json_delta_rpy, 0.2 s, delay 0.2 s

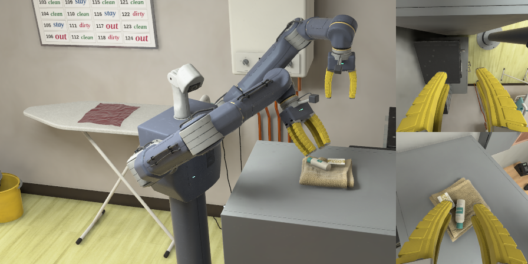R 601 -33 85, 67 -16 -72, -23 -97 0, 43. L 520 289 127, 0 0 -100, -90 -43 0, 60. Camera 1333 -1443 946, -58 68 -44, 78 62 -8

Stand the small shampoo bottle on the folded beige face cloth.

{"right": {"grip": 0.38}, "left": {"grip": 0.54}}
